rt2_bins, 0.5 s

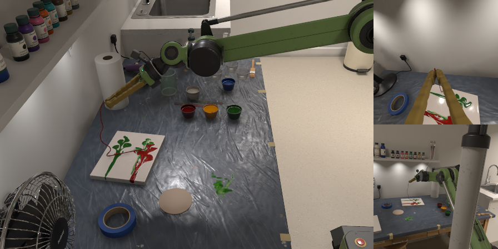R 1224 -7 267, 82 28 -51, 32 -95 0, 0. Camera 863 920 881, 10 -79 -60, -99 -9 -5

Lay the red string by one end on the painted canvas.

0 71 144 69 126 135 129 255
